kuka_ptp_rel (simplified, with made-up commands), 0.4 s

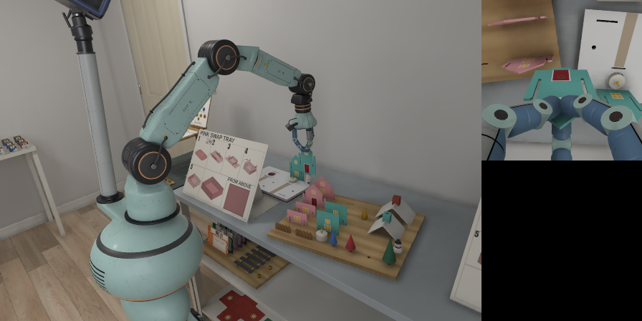R joints 10 37 77 1 59 -73, 586 -103 217, 3 -1 -100, 45 89 0, 0, tips 0 -8 146, 6 2 146, -9 5 146. Torso joints 306. Base. Camera -400 -899 701, 59 72 -38, 74 -66 -10

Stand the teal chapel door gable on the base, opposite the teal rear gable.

PTP_REL {A1 -8.28, A2 1.72, A3 -1.77, A4 -1.01, A5 -0.52, A6 12.04}
GRIP(0.0)
